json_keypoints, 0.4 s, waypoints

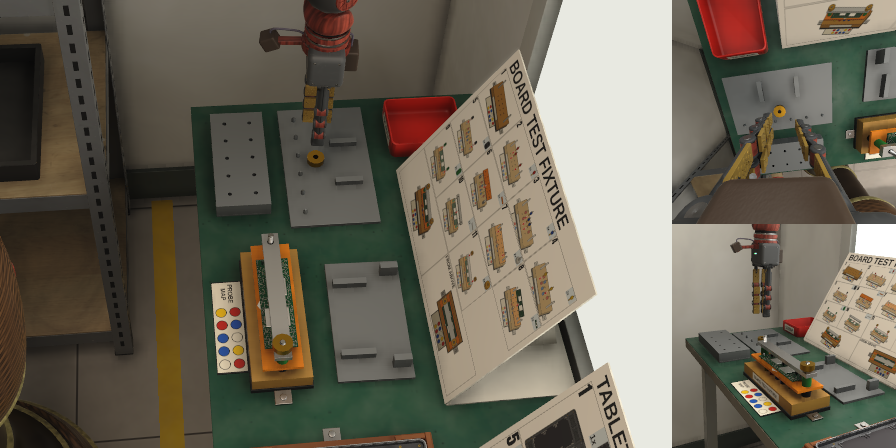R 695 -81 111, -2 0 -100, -59 -81 1, 36. Camera -51 -949 1386, 41 44 -80, 79 -61 7
{"arm": {"points": [697.6, -81.5, 230.5, 711.9, -58.6, 110.2, 678.5, -104.2, 110.8]}}

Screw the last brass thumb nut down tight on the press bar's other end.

{"arm": {"points": [703.1, -74.3, 195.0, 716.9, -50.0, 74.9, 688.5, -98.7, 75.1]}}
